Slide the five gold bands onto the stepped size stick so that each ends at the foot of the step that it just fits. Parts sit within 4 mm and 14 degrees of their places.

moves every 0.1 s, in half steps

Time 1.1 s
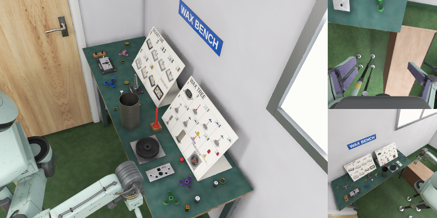C547 R482753356500600500552500414120e404718320

hold
R497496508
R492492521e506502500
R482484545e510500503
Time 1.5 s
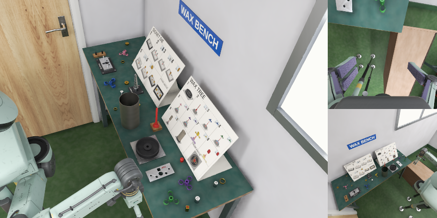C547 R481752358500600500552500414120e404718320

R470476570e518502503
R463470587e523496508
R460470597e529488514
R458472599e535486517
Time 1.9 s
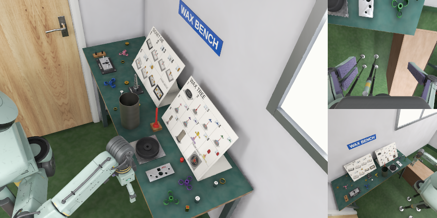C547 R474746376500600500552499414120e408716322

R456472601e547492520
R456474603e556494525
R455478605e568498530
R456480603e571496536
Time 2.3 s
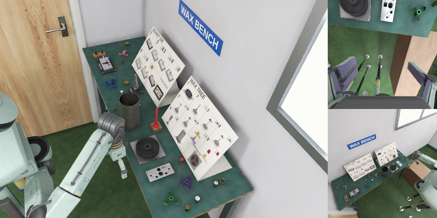C547 R464740399500600499552499414120e419715327

R453482605e577496544
R453484605e582496555
R456486603e581494563
R454488603e573486570
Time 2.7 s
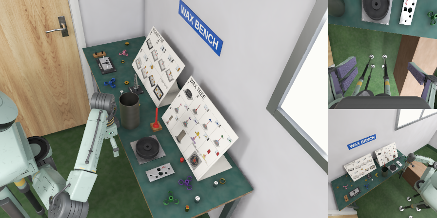C547 R454737421500600499552499414120e436713338

R453490605e562474577
R451490604e561476585
R453492605e555474591
R453494605e543470594
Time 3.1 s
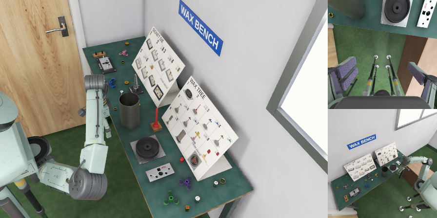C547 R444735443500600499552499414120e449707357

R453496605e542478600
R454496601e549496608
R456498597e547504612
R461500583e538510601
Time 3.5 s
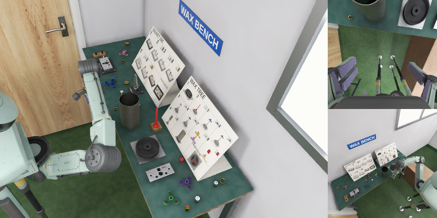C547 R434734463500600499552499414120e458704380

R469502566e522506578
R478502548
R487500531
R493500515
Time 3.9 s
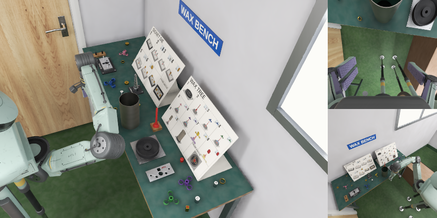C547 R430734472500600499552499414120e460704393

R498500506
hold
hold
hold
R500500500 B500501500
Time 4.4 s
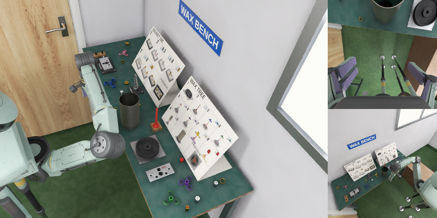C547 R430735473500600500552500414120e460703393

B501503500
B503506500
B504510500
B505513500
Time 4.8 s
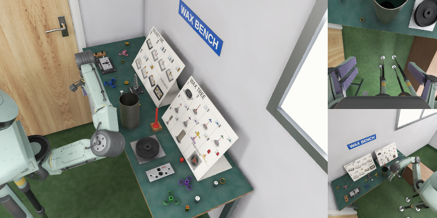C547 R430735475500600500552500414120e460703396

B506516500
B507519500
B509523500
B510526500
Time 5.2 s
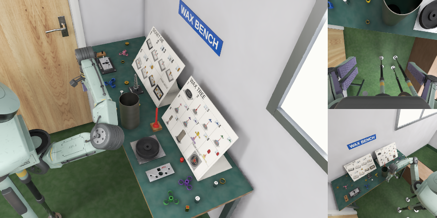C547 R428734483500600500552500414120e458703404

B511528500
B512530500
B512532500
B513535500
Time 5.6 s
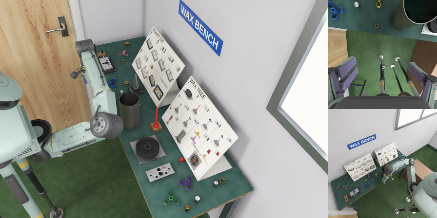C547 R426735497500600500552500414120e456703417

B514537500
B515539500
B516540500
B517543499
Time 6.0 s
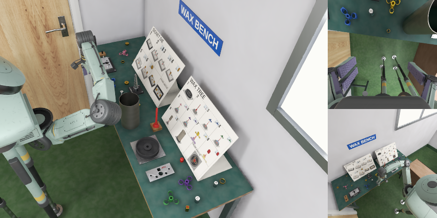C547 R423734514500600500552500414120e452703435

B517543499
B517545500
B517546500
B517546500
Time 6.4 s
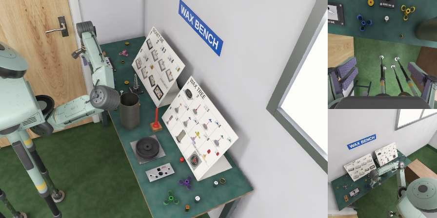C547 R419735534500600500552500414120e449703454

B518546500
B518547500
B518547500
B518547500
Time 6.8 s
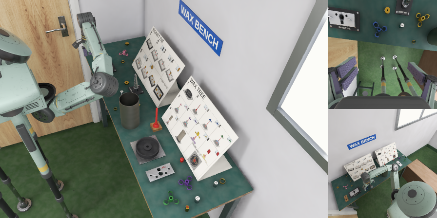C547 R416735552500600500552500414120e445703475

B518545500
B517544500
B516543500
B516544500
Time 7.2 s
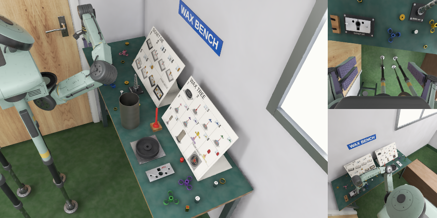C547 R412735572500600500552500414120e442703495

B516542500
B516540500
B515538499
B514536499
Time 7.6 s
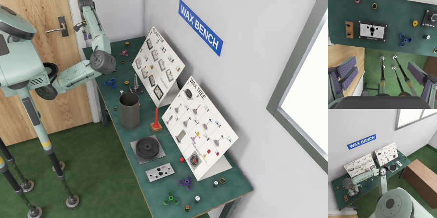C547 R409734591500600500552500414120e438703513

B513533500
B512531500
B511529500
B510526500
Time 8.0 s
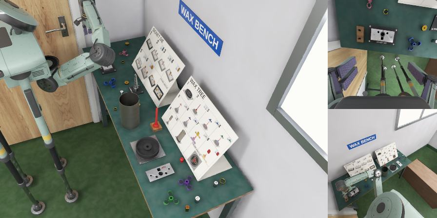C547 R407735605500600500551500414120e436703527

B509523500
B507520500
B506517500
B505514500
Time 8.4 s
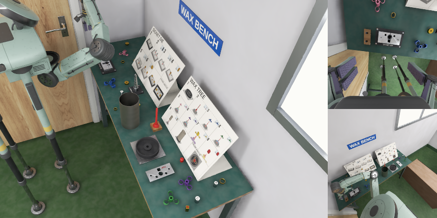C547 R404735616500600499552499414120e434703536

B505511500
B503508500
hold
B500501500
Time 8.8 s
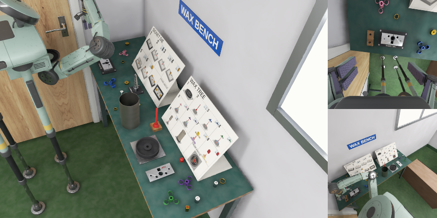C547 R404735620500600499552499414120e434703540

hold
hold
hold
hold
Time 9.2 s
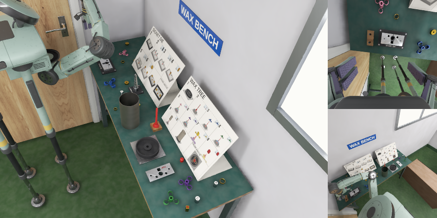C547 R404735620500600500552500414120e434703540

R509500489
R522500474
R542500451
R558500430
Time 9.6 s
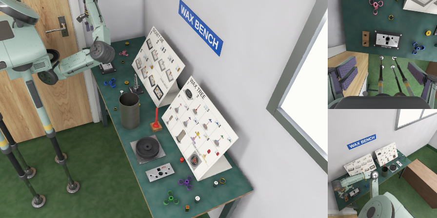C547 R410735613500600500552500414120e435706535

R569502417
R573502412e495540413
R573500412e474518404
R575500410e456498402
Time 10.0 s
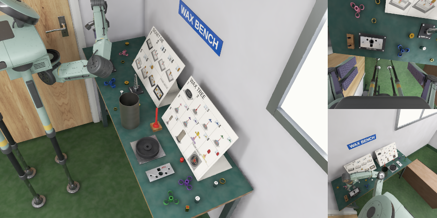C547 R425735594500600500552500414120e433714516

R573500412e449494410
R573500412e444494417
R573500414e443490429
R575500412e449494440
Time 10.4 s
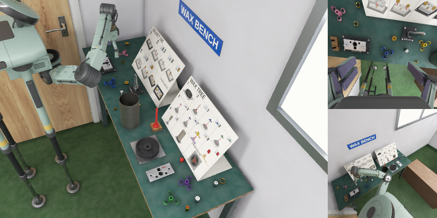C547 R441735576499600500552501414120e422713498

R575500410e456498450
R573500412e459498459
R573500412e469504465
R573500414e474502474
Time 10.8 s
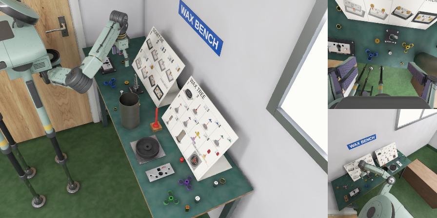C547 R456735557499600500552501414120e414714489

R575502412e482506480
R573502414e489506487
R573502416e491500491
R566500423e496498498
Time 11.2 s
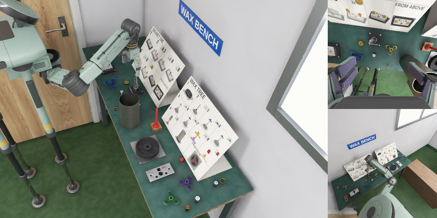C547 R472735539499600500552501414120e411715486

R555500436e502502500
R544500451498500498500e506504502
R531500468e504500504
R517500483
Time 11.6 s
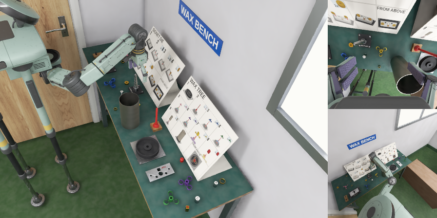C547 R479735529499600500552500414120e412715486

R509500493
hold
hold
hold
B500499500
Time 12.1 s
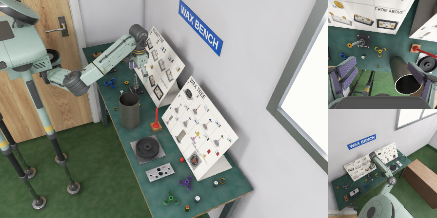C547 R480735528500600500552500414120e412715486

B500497500
B500494499
B501491498
B501487497
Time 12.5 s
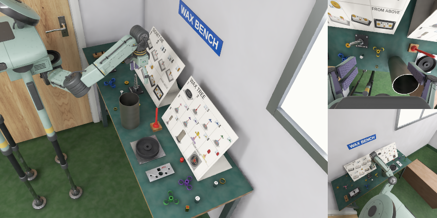C547 R481735526500600500551500414120e413715484

B502484497
B502481497
B502479497
B501475496
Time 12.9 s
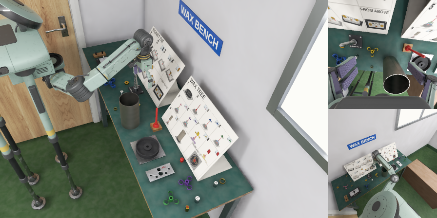C547 R487735517500600500550500414120e417715477

B502473495
B502470494
B503468494
B503465494
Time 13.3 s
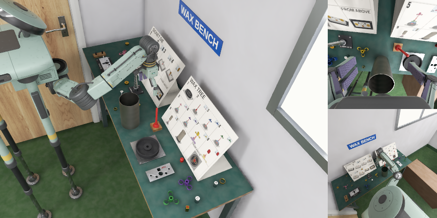C547 R494735504500600500549500413120e424715465

B503463494
B503462493
B503459493
B503458492
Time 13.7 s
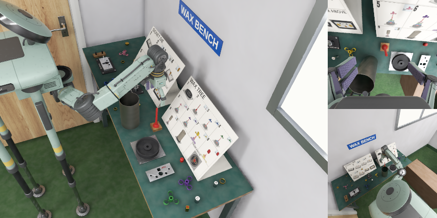C547 R504735486500600500547500412120e432715449

B503457492
B503455492
B503455493
B503454492
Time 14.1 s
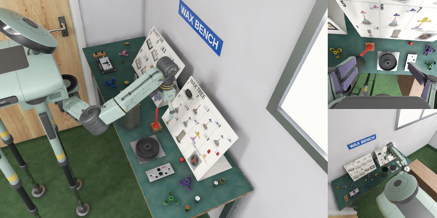C547 R513735466500600500545500411120e441715431

B504453491
B504454491
B504453492
B503454492
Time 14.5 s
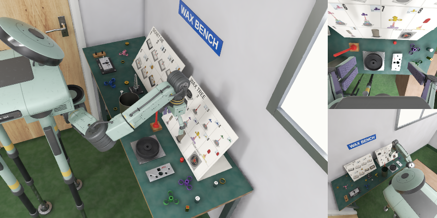C547 R524735445500600500543500410120e450715412

B503454492
B503454492
B504456492
B504456492
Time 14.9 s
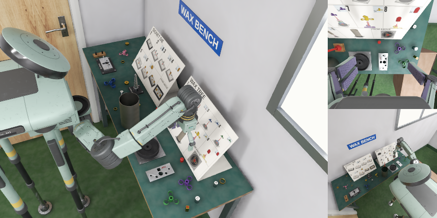C547 R533735424500600500541500409120e459715393

B503458493
B503460493
B503462493
B503463493
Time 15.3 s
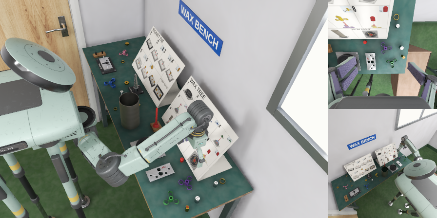C547 R541735406500600500539500408120e466715376

B502465494
B502467494
B502469495
B503472495
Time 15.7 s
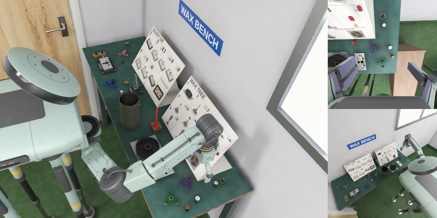C547 R546735391500600500537500407120e471715361

B502475496
B502478496
B501482497
B501485497
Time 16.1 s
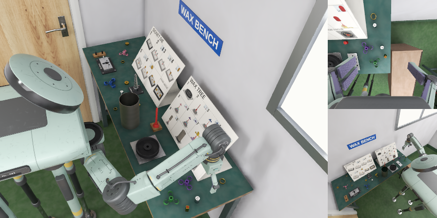C547 R550735381500600500536500407120e475715352

B501487498
B501490498
B501494499
B500497499
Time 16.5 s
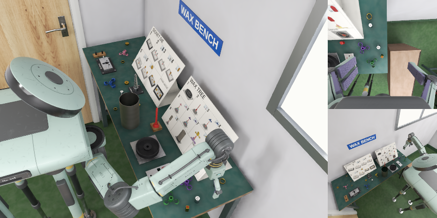C547 R552735377500600500536500407120e477715347

hold
hold
hold
R512504505500500500460
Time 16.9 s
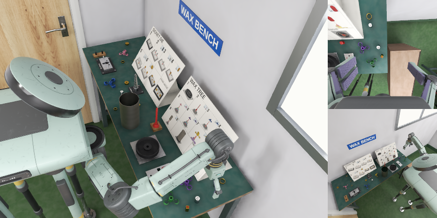C547 R552735377500600500536500407120e477715347

R527508510500500500460
R553518520500500500460
R570528530500498500460
R583540537502496500460e565514543
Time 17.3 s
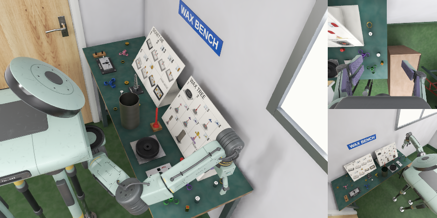C547 R564739382500600500537500407092e485717352

R585548543502496500460e566516547
R579556546502496500460e561524545
R570566550502494500466e553534540
R556576549502494498500e544536530
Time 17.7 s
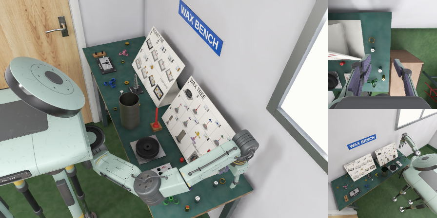C547 R579752391498600502540503408055e499722362

R544582552502496498500
R526582550502496500500
R510580547
R499564536e503530492
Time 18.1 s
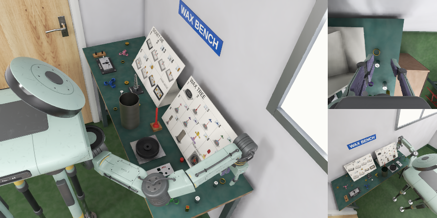C547 R584769401498600503542503409044e505730365

R494550530e497522490
R495532518
R497522512
hold
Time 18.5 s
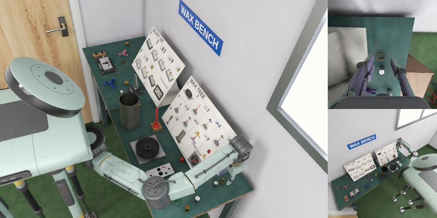C547 R583775405498600503542503409044e505734364

hold
R500500500
hold
R500502500
R500514500
R502528500
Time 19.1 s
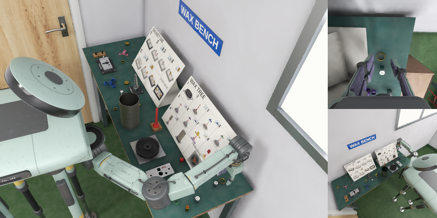C547 R583777405498600503542503409044e505735364

R502538500
R502538500
R500530500
R500520500
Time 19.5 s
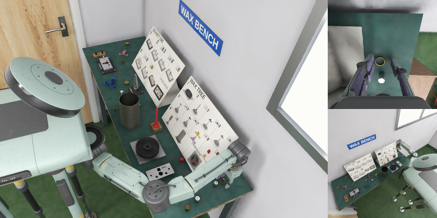C547 R583784405498600503542503409044e505739363

hold
hold
R500500500502500500460
R500500500500500500460e496496498
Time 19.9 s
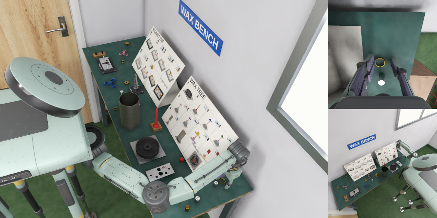C547 R583785405498600503542504409043e505740362

R500502500500500500460e496496498
R500500502500500500462e498496500
R500500500
hold
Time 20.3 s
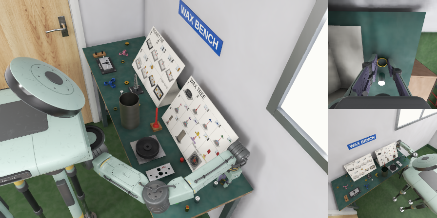C547 R583785405498600503542504409026e505739362

hold
hold
R500486500
R500468500
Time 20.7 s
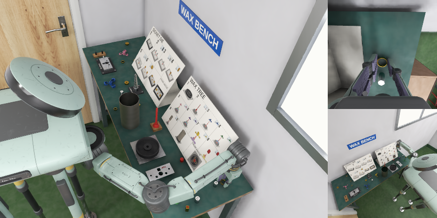C547 R583785405498600503542504409026e505739362

R498438496
R495418492e493456507
R485404489e486448503
R473396484e480448498
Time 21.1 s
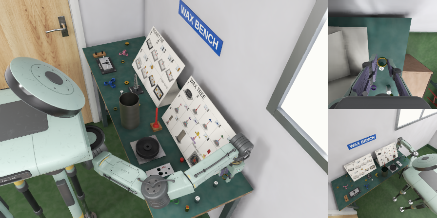C547 R582771404499600503542504409026e504731364

R459400481e473452490
R447408480e463456481
R434416479e456460472
R425426480e452466468
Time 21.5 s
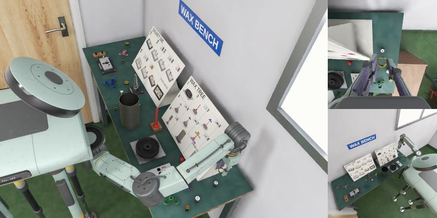C547 R571749399499600503542503409026e497721360

R421436482e449472466
R423446486e450478470
R433458489e456482474
R446472492
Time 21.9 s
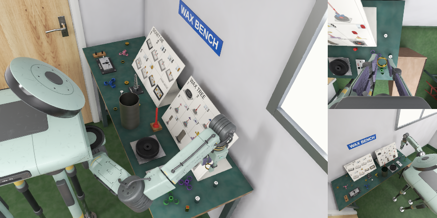C547 R557737397499600503542503409026e486716353

R464482495
R478490496
R490496497
hold
